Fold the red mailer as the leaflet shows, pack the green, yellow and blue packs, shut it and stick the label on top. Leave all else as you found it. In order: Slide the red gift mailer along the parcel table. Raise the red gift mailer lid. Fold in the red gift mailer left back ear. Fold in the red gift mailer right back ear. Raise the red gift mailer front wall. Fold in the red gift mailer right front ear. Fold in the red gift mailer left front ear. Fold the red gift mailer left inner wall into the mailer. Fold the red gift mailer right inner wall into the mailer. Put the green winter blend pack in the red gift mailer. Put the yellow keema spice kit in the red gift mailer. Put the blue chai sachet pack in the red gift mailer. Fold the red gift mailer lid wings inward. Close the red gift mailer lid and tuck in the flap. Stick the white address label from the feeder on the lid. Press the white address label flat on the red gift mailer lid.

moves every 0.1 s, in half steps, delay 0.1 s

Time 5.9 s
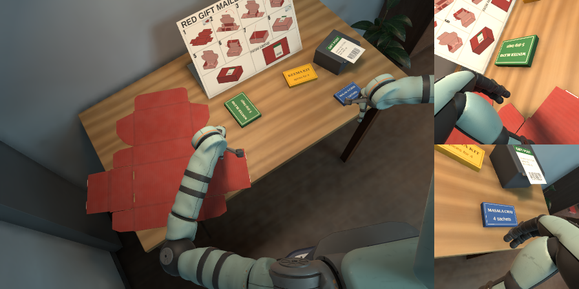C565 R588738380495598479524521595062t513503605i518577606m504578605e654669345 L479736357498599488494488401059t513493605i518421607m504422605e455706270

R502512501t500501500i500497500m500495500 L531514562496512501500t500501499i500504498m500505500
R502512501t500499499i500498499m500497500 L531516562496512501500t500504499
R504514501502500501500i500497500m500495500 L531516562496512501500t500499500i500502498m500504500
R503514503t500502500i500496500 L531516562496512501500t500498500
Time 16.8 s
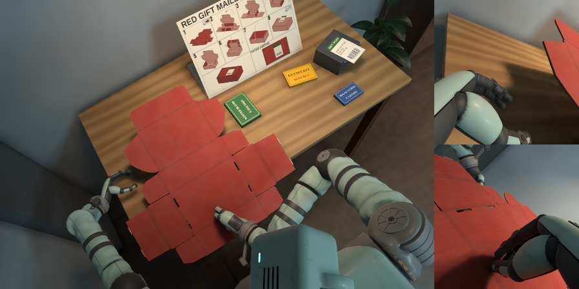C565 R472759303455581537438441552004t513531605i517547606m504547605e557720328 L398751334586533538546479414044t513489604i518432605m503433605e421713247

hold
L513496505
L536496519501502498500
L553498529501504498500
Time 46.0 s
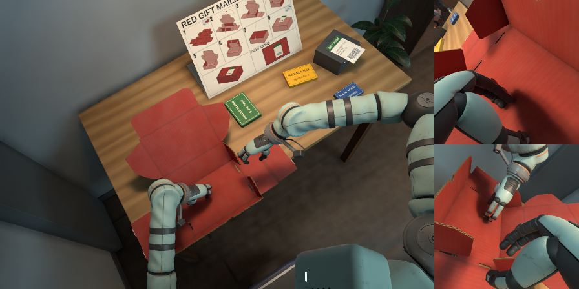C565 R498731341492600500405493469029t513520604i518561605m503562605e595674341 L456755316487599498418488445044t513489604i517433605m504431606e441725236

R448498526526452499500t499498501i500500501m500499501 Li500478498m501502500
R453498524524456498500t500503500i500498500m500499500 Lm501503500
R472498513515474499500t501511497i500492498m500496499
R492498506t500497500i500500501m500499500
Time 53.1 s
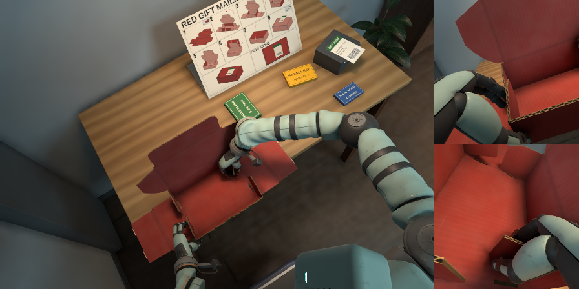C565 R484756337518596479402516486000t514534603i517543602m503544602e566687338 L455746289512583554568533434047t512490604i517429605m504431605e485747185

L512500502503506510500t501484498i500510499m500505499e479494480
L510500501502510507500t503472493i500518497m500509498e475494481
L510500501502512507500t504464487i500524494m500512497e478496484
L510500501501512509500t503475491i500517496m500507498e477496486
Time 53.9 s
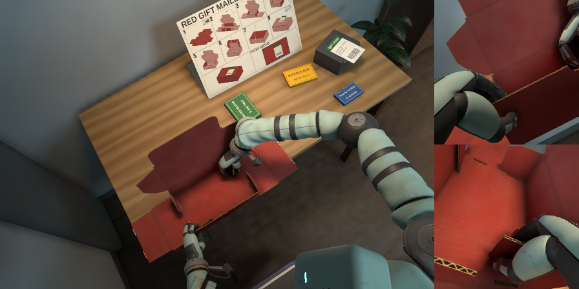C565 R484756337518596479402516486000t514534603i517543602m503544602e566687338 L459746289510583554552542426005t512465601i517449604m504446603e475744179

L511502504496514505500t501504502m500501501e471494498
L508500503496514505500t500503502i500499501m500501501e471494498
L508500501495514507500t500500501
L508500501495512507500t501494498i500502499m500502499
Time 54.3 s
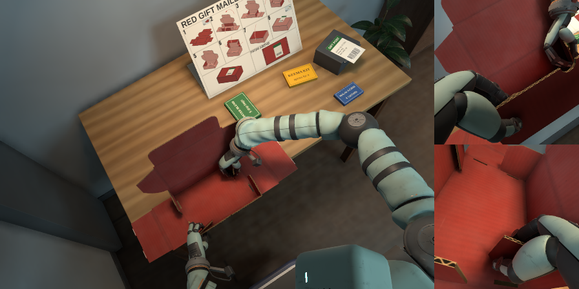C565 R484756337518596479402516486000t514534603i517543602m503544602e566687338 L462747289511585551542543420012t512472604i517448604m504447605e469743178

L508500503498510506500t501495498i500503499
L504500501i500504500m500502500
L497498501501498498500t500498500i500502500
L485496501504480489500t500500501i500500499m500499500
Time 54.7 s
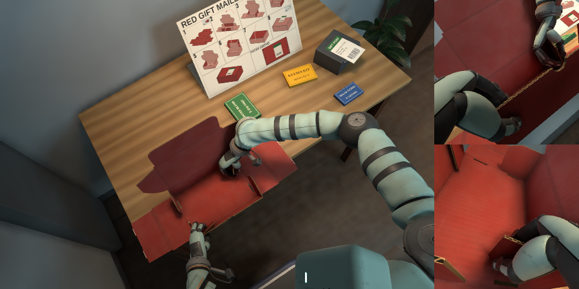C565 R484756337518596479402516486000t514534603i517543602m503544602e566687338 L463747289511586550537543418008t513470603i517450605m504449605e467742178

L470494500505462479500i500499499
L462496499501454473500t499500500i500498500m500498500e565518525
L457496495494456475500t499498499i500501500m500500501e527510526
L450492480493478489500t499498499i499500500m500499500e475496498
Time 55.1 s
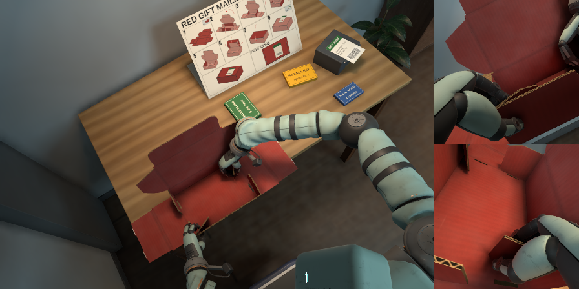C565 R484756337518596479402516486000t514534603i517543602m503544602e566687338 L456746289511584554564536432013t513473605i517448604m504448604e478746182

L449488465494504504500t500499499i500499500m500498500
L458494462494526517500t500507499i500491501m500492500
L471502467493540527500t500505500i501495501m500497500
L477506469491546531500t500509501i501491501m500493501
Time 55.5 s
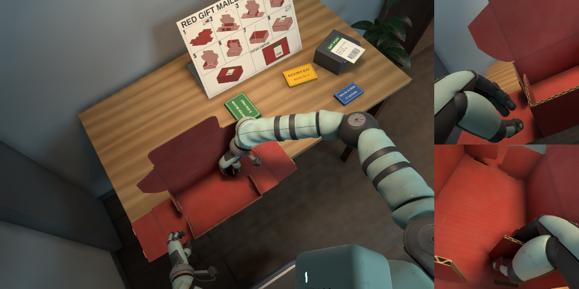C565 R484756337518596479402516486000t514534603i517543602m503544602e566687338 L447745281509587549557536426020t513475604i517443605m504443605e460738171

L478508471491546531500t500505501i500496501m500497501
L478508471491546531500t500509500i500491500m500492500
L479506469491546531500t500502500i500498500m500498500
L479506469491546531500t500506500i500494500m500494500
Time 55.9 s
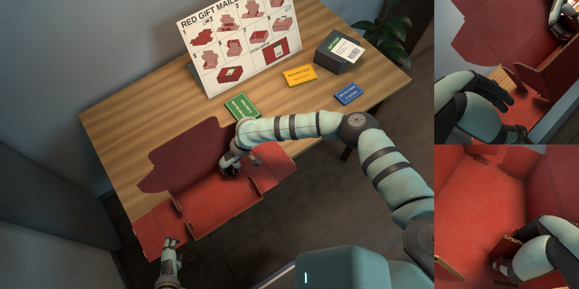C565 R484756337518596479402516486000t514534603i517543602m503544602e566687338 L442747274503591541518540410035t513483604i518435605m504437605e438717162

L478508471491546531500t500503500i500498500m500498500
L480508472491548531500t500508500i500492500m500493500
L481508470491548531500t500503500i500498500m500498500
L478512471494544534500t500506500i500495500m500495500
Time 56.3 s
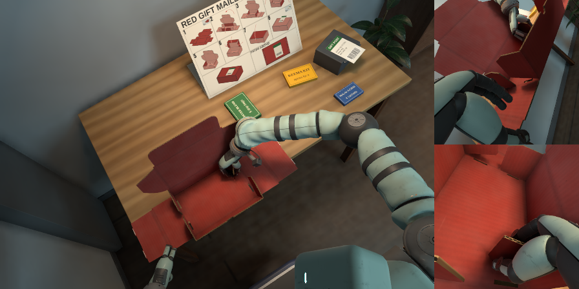C565 R484756337518596479402516486000t514534603i517543602m503544602e566687338 L436750266493593535470532410047t512490605i518429606m504431605e421689164

L476518472500542536500i500499500
L473530476510536537500
L472544484523528538500
L474556491534522535500
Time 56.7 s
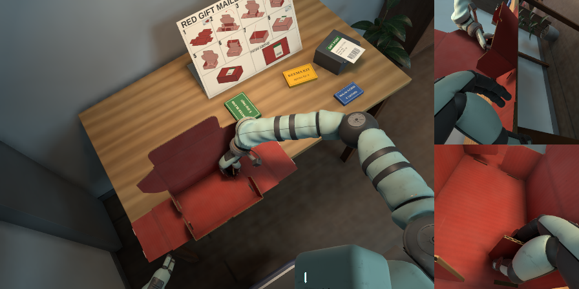C565 R484756337518596479402515486000t514534603i517543602m503544602e566687338 L430756261478586547440526425052t512493605i518428606m504428605e417679168

L472560494539516533500
L469560504537514532500
L464552517532512528500
L464530536520506516500
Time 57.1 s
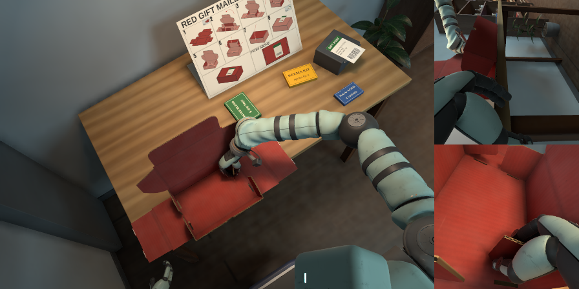C565 R484756337518596479402516486000t514534603i517543602m503544602e566687338 L422769263468562572425529441053t512493604i518428606m504428605e422697167

L468512548
L482502534
L493496513
L501496503499500502500
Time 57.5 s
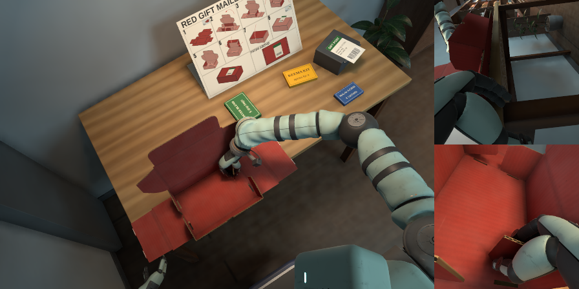C565 R484756337518596479402515486000t514534603i517543602m503544602e566687338 L418770269467559574424530442053t512493604i518428606m504428605e421700172

hold
hold
L504470501497482501500
L508440501494466498500t500502500i500498500m500498500
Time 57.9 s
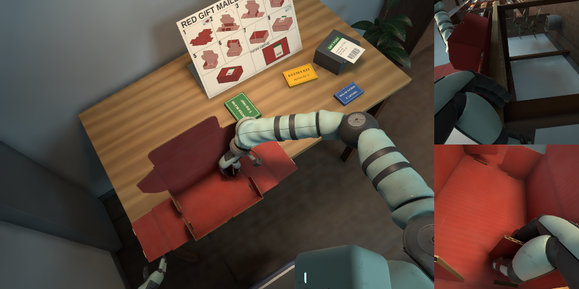C565 R484756337518596479402516486000t514534603i517543602m503544602e566687338 L418769270465559573425529441053t512493604i518428606m504428605e422701169

R507522498 L515434499495460483500m500497500
L517438500501458468500t500502500i500497500m499496500
L518440504509468457500t500503500i500497500m499495500
L519442511515480450500m499495500
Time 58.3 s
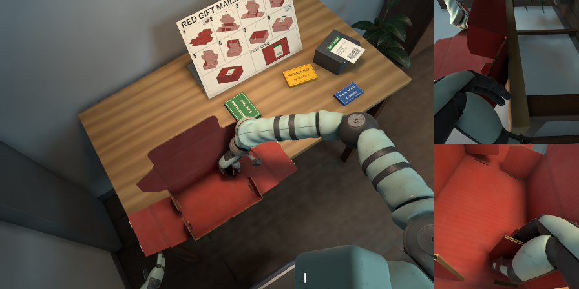C565 R484756337518596479402516486000t514534603i517543602m503544602e566687338 L421756269456567560451538421057t512495605i518426606m504425605e435709157

L528446518517486447500t500505500i500496500m499493500
L536452523517488445500t500503500
L541458527518492443500t500505500i500495500m500493499
L544464530520496443500m500494499
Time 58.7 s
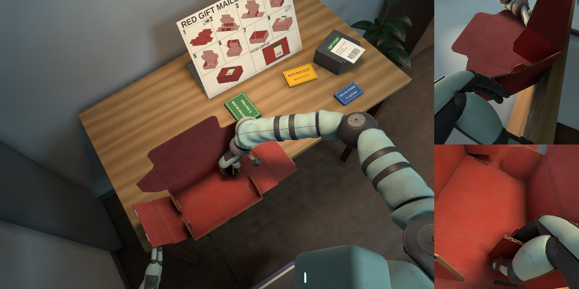C565 R484756337518596479402516486000t514534603i517543602m503544602e566687338 L429744273483573566484564425068t512500605i518420606m503418605e438713156

L549470534519502445500t500505500i500496500m500493499
L551478535519506445500i500496500m500497500
L554482538518508443500t501504500i500494499
L558486540517508445500t501503499i500493498
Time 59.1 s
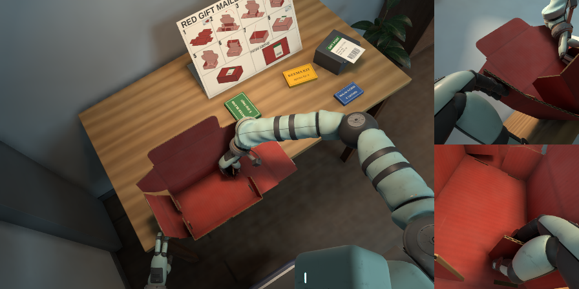C565 R484756337518596479402516486000t514534603i517543602m503544602e566687338 L440739280511565575509574434078t512505605i517417606m503412605e435714162

L559494538515508446500t500504499i501493497m501499500
L556500534511510451500
L534500523506508470500i501495498
L514498509i502495498
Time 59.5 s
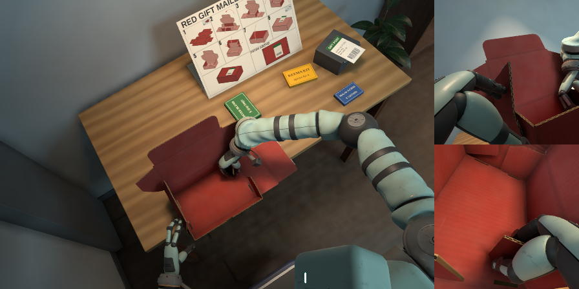C565 R484756337518596479402516486000t514534603i517543602m503544602e566687338 L453738287538548579534572440080t512509604i517412605m504412605e432717170

hold
hold
L508498513494506506500t500498501i502501501m500502501
L511498523488510511500t500494502i501505502m500503501
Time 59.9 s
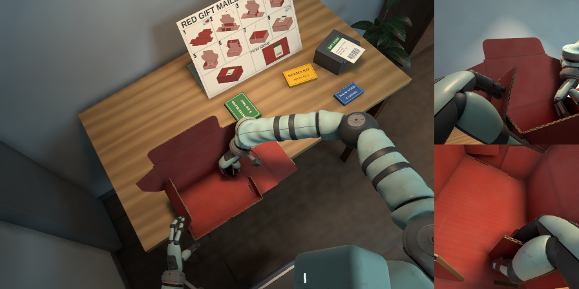C565 R484756337518596479402516486000t514534603i517543602m503544602e566687338 L453738288540547579535571439080t512510603i517410604m504412605e431717171

L512496527483510511500t501482504i500513504m500507501
L509496529481508512500t501477503i500517504m500509500
L505498527480508514500m500507500e555564519
L505502523479508516500t500484501i500512501m500506500e539548527
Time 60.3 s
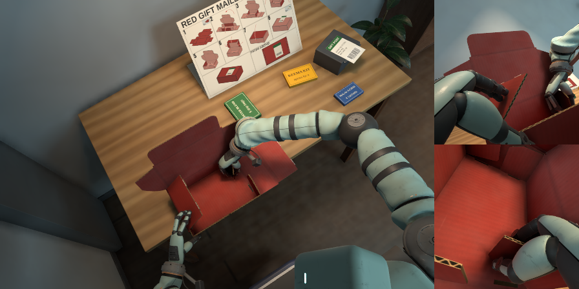C565 R484756337518596479402516486000t514534603i517543602m503544602e566687338 L456737293541559570525566429059t513493607i518422607m504420606e438726175

L504504518484508516500t500488500i500509500m500505500e515524524
L504504514486508514500t500497500i500502499m500502500
L508508513479508516500t499502499i500496499m500499500
L512512515469506517500t498509499i500491499m500496500
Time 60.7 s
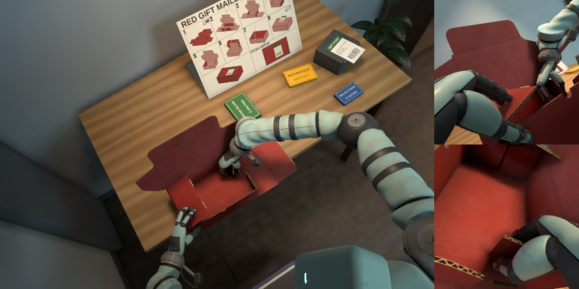C565 R484756337518596479402516486000t514534603i517543602m503544602e566687338 L457738295538571559514559421049t514488607i517430607m504424606e439729180

L511512512465502515500t498507499i500494499m500498500
L507512509466496511500t499505499
L504512506466492507500t500501499i500501499m500502500
L504512506464490506500t500498500
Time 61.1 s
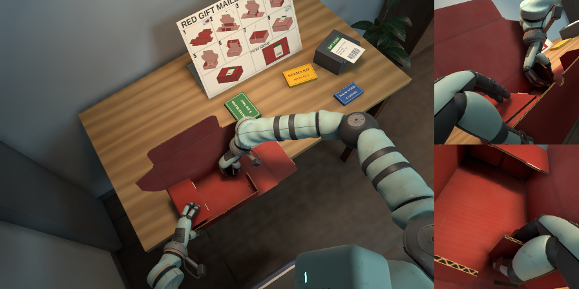C565 R484756337518596479402516486000t514534603i517543602m503544602e566687338 L459741296531586540509539408062t513496606i517423606m504420605e438730189

L504512508460486505500t500496500i500502500m499504500
L502512507459480502500t500495499i500503500m499505500
L501512504456472499500t500494499i500504500
L497512503456472497500t500493499i500505500m500506500
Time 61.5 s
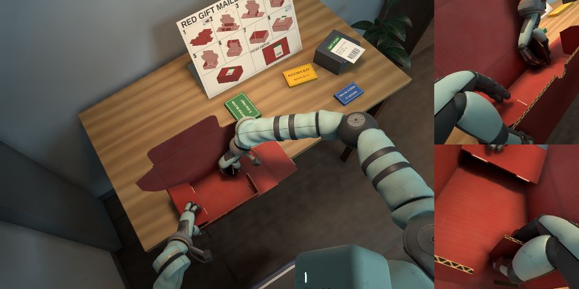C565 R484756337519596478402516486000t514534603i517543602m503544602e566687338 L459745297525596513524507403055t513491605i517427606m504421605e434729202

L494508498471498503500t500491499i500507500m500509500
L490506492488530509500t500489499i500508499m499510500e480482508
L489506490500550513500t500487498i500510499m499511500
L487506489505556515500t500488497i500509498m499511499
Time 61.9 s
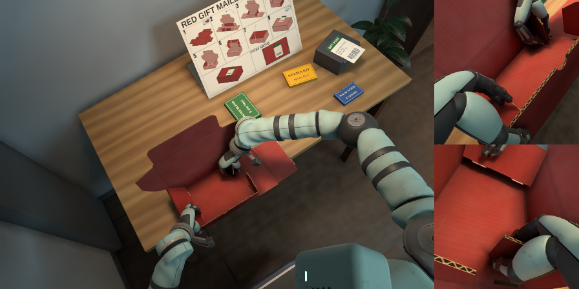C565 R484756337518596478402516486000t514534603i517543602m503544602e566687338 L458746295521598499514496401040t515484605i517435605m504428605e430726205

L484504490508558513500t498495498i500502499m499506499
L484504492508558513500t497504500i500497500m500503500e484482490
L484504498511560512500t496515501i500488501m500495500e488486498
L483504505513558511500t496509501i500494501m500501500e490488505
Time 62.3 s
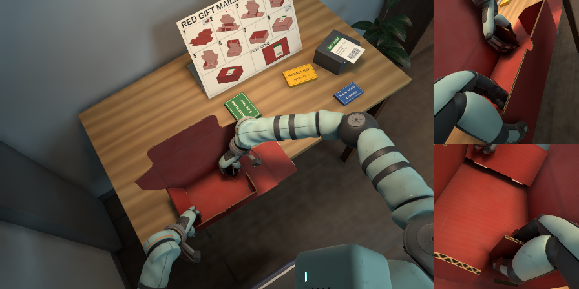C565 R484756337519596478402516486000t514534603i517543602m503544602e566687338 L455747293510600498471501404034t516482604i517438605m504433605e427722204

L481504510516556508500t496509500i500495500m499498500e495494509
L483504513518552504500t496502500i500501500m499503500e500500513
L483504517522546499500t498497500m499500500e505506515
L484506522522540497500t501490500i500505500m500502500
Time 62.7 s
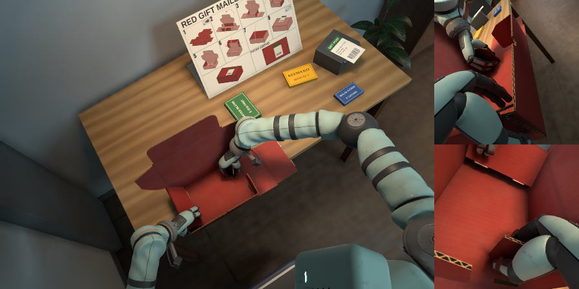C565 R484756337519596478402516486000t514534603i517543602m503544602e566687338 L452748296506600508435510424048t512492604i517432605m503431605e426721206

L484508528515534499500m500502500
L481512531509528503500t501501500i500499500
L479514537504522508500
L475514540499516510500t500501500i501500500m500500501
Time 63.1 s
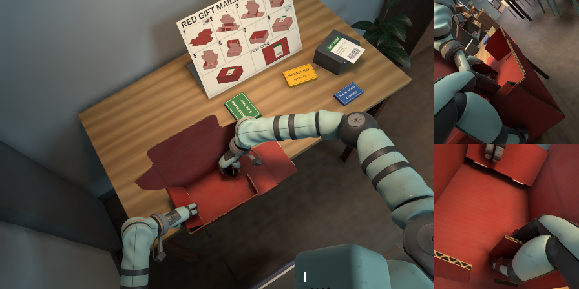C565 R484756337519596478402516486000t514534603i517543602m503544602e566687338 L448751302509598516419517444042t513487604i518433605m503432605e427721215

L476512538494506511500t500494500i500505500m500502500
L476512532495500509500t501485498i500511499m500505499
L483510517500498506500t502476494i499518497m500509498
L488506504t503467487i499527493m500514496
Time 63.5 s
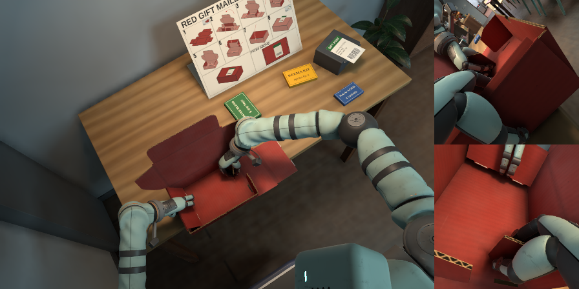C565 R484756337518596478402516486000t514534603i517543602m503544602e566687338 L443753309504599514415510448036t514481604i519433605m504433605e427719222

L491506501503498503500t503467487i498527493
L491506501t503467486i498528492m500515497
L492506499503498503500
L490508499
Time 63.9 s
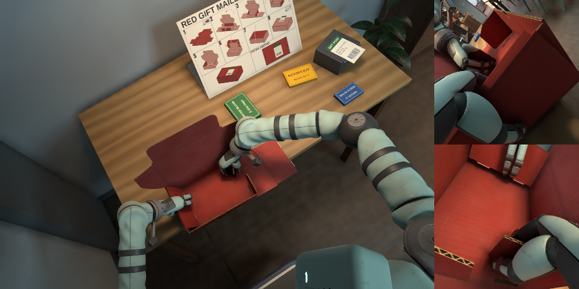C565 R484756337518596478402516486000t514534603i517543602m503544602e566687338 L442753309502599517415511449031t513478603i518434605m503434605e428719222

R505520498 L492508499503498499500t503469487m500515496
R504518499 L492506499501498496500
R503516499497500497500 L492504499501498496500
R502512501 L492504499501498496500
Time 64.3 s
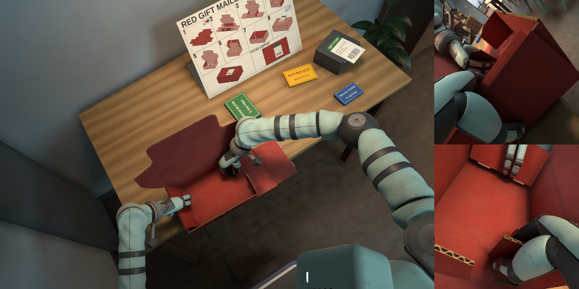C565 R485756337519596478402516486000t514534603i517543602m503544602e565687338 L442753309505598518415514449031t513477603i518434605m503434605e428720221

R502510501 L494504500501498496500
R500508500499500497500 L494502498501498496500
R500506500 L494502498502498494500
R500502500497500497500 L496500499502498494500
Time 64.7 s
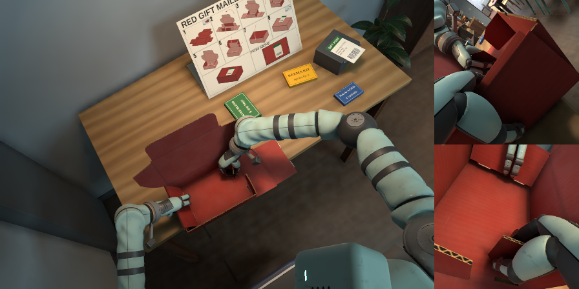C565 R484756337519595477402516486000t514534603i517543603m503544602e565687338 L441753309507598519416516449031t512477603i518434605m503433605e428720220

R500500500 L499500497502498494500
R501500498 L499500497502500494500
L499498497499500496500
R503502499
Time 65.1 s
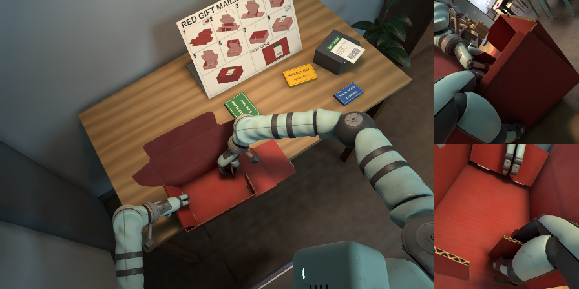C565 R484755338520595475402517486000t514534603i517543603m503544603e565687338 L441753310511597520416520449030t512477603i518435605m503434605e428720220

L501498498496500499500
R503502499500500500500 L501498498494500500500
hold
L501496498496500499500
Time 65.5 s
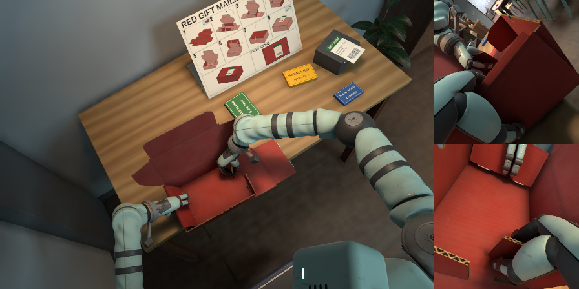C565 R484755338520595475402517486000t514534603i517543603m503544603e565687338 L441753310511598517416518449030t512477603i518435605m503434605e428719221

hold
hold
hold
R503514499
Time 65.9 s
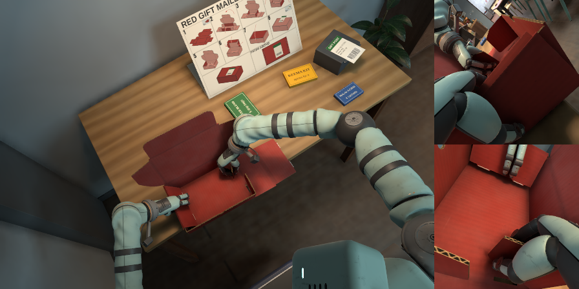C565 R484755338520595475402517486000t514534603i517543603m503544603e565687338 L441753309511598515416518449030t512478604i518436605m503434605e427719222

R503522499 Lt506469486
L499498497
R504516499 Lt504476492i499521495m501511497
L496498501t501492498i500507499m500504499
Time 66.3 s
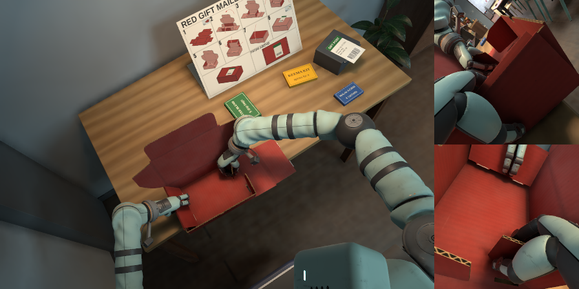C565 R483756338519595476402516486000t514534603i517543603m503544602e564688337 L441753309511598516416518449030t512478604i518435605m503434605e427719222

L494498500499500502500t499501500i500499500m500499500
L489500500497506514500t499501500m500499500
L485500501496510522500t500499500i499503499m500502499
L483500500498506518500t501491499i499510499m500506499
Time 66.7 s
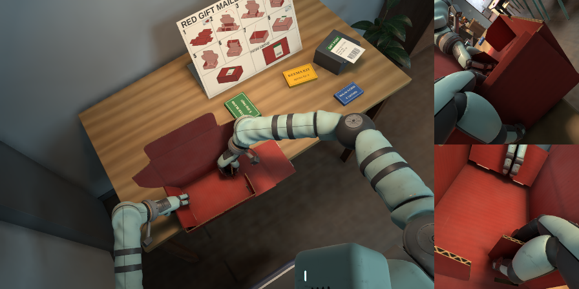C565 R483756338519595476402516486000t514534603i517543603m503544602e564688337 L440753309505599514413512451037t512479604i518430606m503429606e426717224

L484498498t502481495i499518498m500511498
Lt504473490i499525496m501516497
L492500497499500497500t504470484i499531492m501519495
L494500498499500496500t504472485
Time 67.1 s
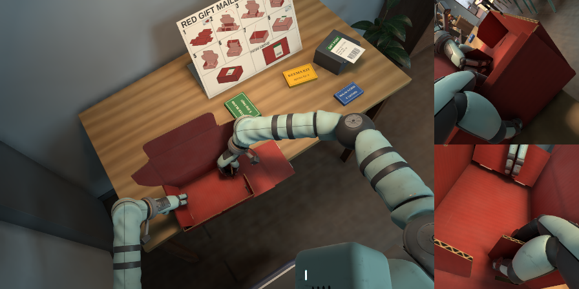C565 R483756338519595476402516486000t514534603i517543602m503544602e564688337 L438753310501599514412507453028t513470603i518430605m503430606e426716224

L496498499502500494500t504473486
L498498499502500494500
L500498500502500494500
L499498502502500494500
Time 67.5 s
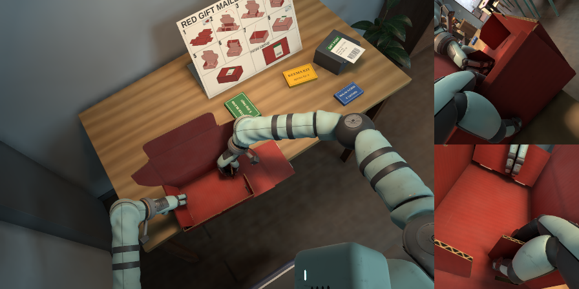C565 R483756338519595476402516486000t514534603i517543602m503544602e564688337 L438753310505599515412511453026t513470603i518431605m504431606e426717224

L499498502502498494500
L501498503502498494500
L501500503503500492500
L501500503503500492500
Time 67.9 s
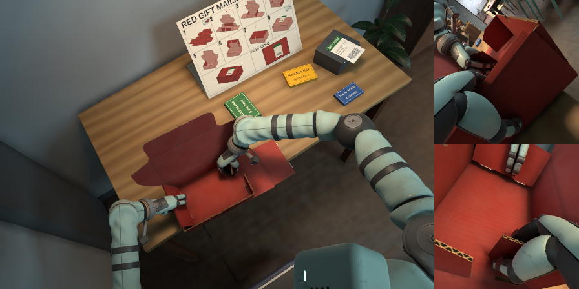C565 R483756338519595476402516486000t514534603i517543602m503544602e564688337 L438753310509598517413516453026t513472603i518433605m504433605e427717224

L501500503502500494500t504471484i499526493m500514496
R506506500 L503498503499500497500
R506498500 L503498503494500498500
R504498499
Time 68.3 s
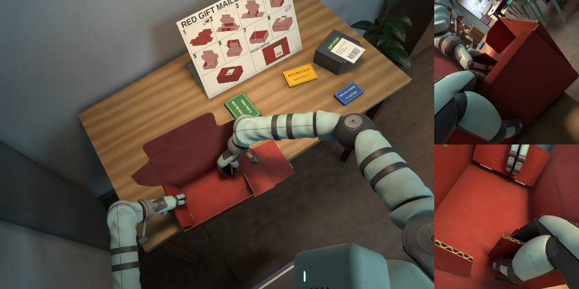C565 R483756338520595476402517486000t514534603i517543603m503544603e565687338 L438753310511598516413517453026t513472603i518434605m504433605e427717225

hold
hold
L503496499500500500500
hold
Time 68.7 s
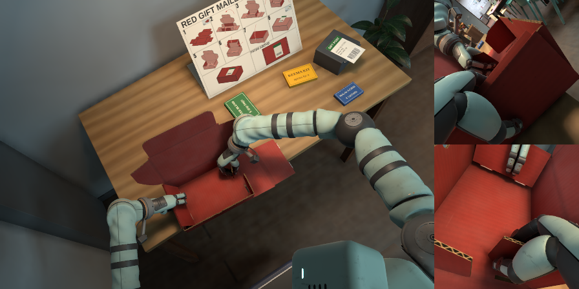C565 R484755338520595475402517486000t513534603i517543603m503544603e565687338 L438753310512598514413517453026t513472603i518434605m504433605e427717225

hold
hold
R505506498
R505512498 Lt503477490i499519496m500510498
R503516497 Lt501492497i500507499m500503499
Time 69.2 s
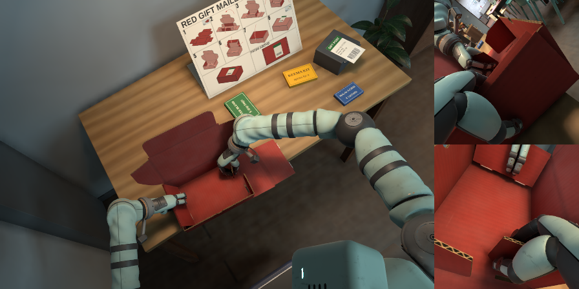C565 R484756338520595475402517486000t514534603i517543603m503544602e565687338 L438752310511598514413517453026t513472603i518434605m503433605e427717225

R503518497 L500498500500500500500t500501500i500499500m500499500
L497504501498502506500t500501500i500499500m500499500
L494508500499504510500t500501500i500499500m500499500
L494510500499502510500t500501500i500499500m500499500
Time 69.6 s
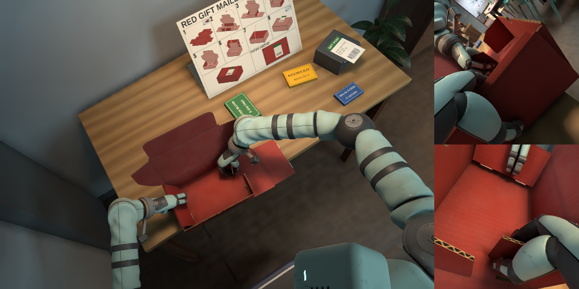C565 R484756338519595476402516486000t513534603i517543602m503544602e564688337 L438753310508599514412514454032t513475603i518430605m503430605e427716225

L498510499499500510500t500507500i500497500m500496500
L498508499499500508500t500514501i500496500m500495500
L498506499499500508500t500511501i499500500m500498500
L498504499500500506500t500507501
